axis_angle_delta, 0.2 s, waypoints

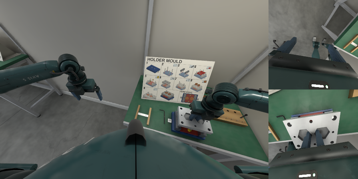R 317 -313 102, 1 1 -100, -18 -98 -1, 18. L 400 247 161, 0 0 -100, 0 -100 0, 110. Base. Camera 109 1 554, 67 1 -74, 1 -100 0

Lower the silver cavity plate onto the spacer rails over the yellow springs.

right position: 0.0 0.1 -0.4; gripper: 0.0
left position: 0.0 0.0 0.0
base: 0.0 0.0 0.0
